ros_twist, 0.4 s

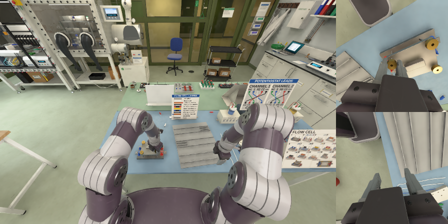R 335 -316 174, 1 0 -100, 100 0 1, 64. L 415 78 110, 0 0 -100, 60 80 0, 25. Base. Camera 25 -2 868, 72 -1 -69, -1 -100 0

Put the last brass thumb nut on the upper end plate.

right_twist: {linear: {x: 0.000, y: 0.000, z: 0.000}, angular: {x: 0.00, y: 0.00, z: 0.00}}
right_gripper: {position: 0.064}
left_twist: {linear: {x: -0.001, y: -0.001, z: -0.022}, angular: {x: 0.00, y: -0.02, z: 0.00}}
left_gripper: {position: 0.019}
cmd_vel: {linear: {x: 0.000, y: 0.000}, angular: {z: 0.000}}
